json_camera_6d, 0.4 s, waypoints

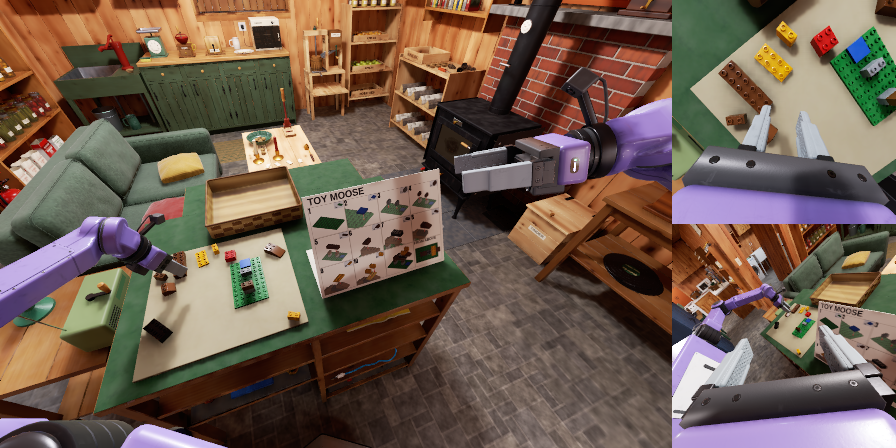R 197 -79 378, -92 10 37, 30 -42 86, 94. L -454 124 712, 15 48 87, 89 32 -33, 37. Base. Camera 1522, 0 -71 -70
{"right": {"position": [0.197, -0.079, 0.378], "rotation": [-0.241, -0.902, -0.359, 0.299, -0.421, 0.856], "gripper": 0.094}, "left": {"position": [-0.454, 0.124, 0.712], "rotation": [0.438, -0.818, 0.372, 0.886, 0.323, -0.334], "gripper": 0.037}, "base": [0.000, 0.000, 0.000]}

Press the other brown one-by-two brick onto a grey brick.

{"right": {"position": [0.197, -0.079, 0.378], "rotation": [-0.242, -0.901, -0.359, 0.299, -0.421, 0.856], "gripper": 0.094}, "left": {"position": [-0.532, 0.132, 0.738], "rotation": [0.190, -0.894, 0.406, 0.979, 0.142, -0.145], "gripper": 0.040}, "base": [0.000, 0.000, 0.000]}
